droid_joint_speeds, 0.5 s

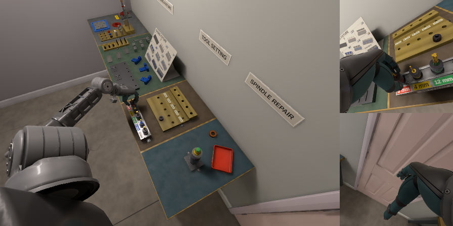R joints -1 70 49 135 85 -107 31, 344 -401 484, 0 0 -100, 100 0 0, 96, tips 15 -12 123, 21 106 124, 4 106 125, -13 107 122. L joints -43 30 52 100 65 -55 -28, 246 663 65, 0 0 -100, -97 -24 0, 29, tips 15 -24 125, 24 -68 126, 6 -69 126, -10 -40 65. Torso joints 688. Base. Head 63 56. Camera 192 63 781, 25 50 -83, 89 -45 0

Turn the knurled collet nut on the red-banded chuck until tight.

[0.00, -0.01, 0.00, 0.00, -0.01, 0.00, 0.00, 0.00, 0.000, 0.000, 0.000, 0.000, 0.000, 0.000, 0.000, 0.000, 0.000, 0.000, 0.000, 0.000, 0.65, -0.52, -0.12, 0.33, -1.95, -0.66, 2.04, 0.79, 0.000, -0.013, 0.000, 0.000, 0.012, 0.000, 0.000, 0.010, 0.000, 0.000, 0.000, 0.000, 0.002, 0.000, 0.000, 0.000, 0.00, 0.00]
